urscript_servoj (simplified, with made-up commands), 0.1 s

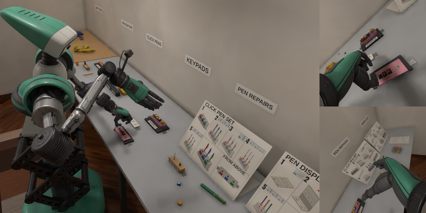R joints 54 88 -13 137 -113 85 -48, 477 -292 408, 66 46 -59, 43 -88 -20, 96, tips 15 -12 123, 21 106 124, 4 106 125, -13 107 122, -28 104 102. L joints 35 13 -65 119 -6 -111 76, 390 -24 51, 0 0 -100, -97 -25 0, 13, tips 17 -27 106, 18 -66 107, 7 -44 73, -10 -40 64, -22 -40 57. Torso joints 246. Base. Camera 223 -1138 919, 27 79 -54, 95 -29 6
right: servoj([0.9367, 1.5295, -0.2250, 2.3879, -1.9670, 1.4839, -0.8299])
right: rq_move(0)
right: set_thumb([0.015, -0.012, 0.123])
right: set_index([0.021, 0.106, 0.124])
right: set_middle([0.004, 0.106, 0.125])
right: set_ring([-0.013, 0.107, 0.122])
right: set_little([-0.028, 0.104, 0.102])
left: servoj([0.6091, 0.2333, -1.1404, 2.0723, -0.1112, -1.9351, 1.3303])
left: rq_move(220)
left: set_thumb([0.017, -0.027, 0.106])
left: set_index([0.018, -0.066, 0.107])
left: set_middle([0.007, -0.044, 0.073])
left: set_ring([-0.010, -0.040, 0.064])
left: set_little([-0.022, -0.040, 0.057])
set_torso([0.246])
set_base([0.000, 0.000, 0.0000])

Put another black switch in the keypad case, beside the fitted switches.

right: servoj([0.9369, 1.5271, -0.2252, 2.3870, -1.9683, 1.4858, -0.8303])
left: servoj([0.6118, 0.3627, -1.0529, 2.1214, -0.0222, -1.8700, 1.2773])
left: rq_move(217)
left: set_index([0.017, -0.068, 0.107])
left: set_middle([0.006, -0.044, 0.074])
left: set_ring([-0.010, -0.040, 0.065])
left: set_little([-0.021, -0.040, 0.058])
set_base([0.000, 0.000, -0.0001])
